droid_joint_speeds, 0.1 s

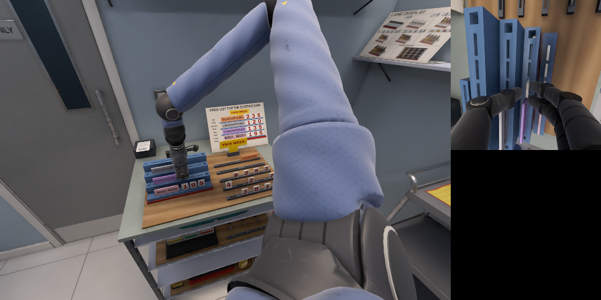R joints -38 135 20 125 -51 -1 6, 663 -438 975, 21 -14 -97, -81 54 -25, 11, tips 0 -18 176, 15 15 178, -15 15 178. Torso joints 681. Base. Head -51 33. Camera 111 -77 1516, 52 -65 -55, -78 -62 0

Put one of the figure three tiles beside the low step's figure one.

[-0.06, -0.11, 0.14, 0.05, -0.17, -0.27, 0.02, 0.93, 0.000, 0.000, 0.000, 0.000, 0.009, 0.000, 0.000, 0.000, 0.000, -0.006, 0.000, 0.000, 0.00, 0.00, 0.00]
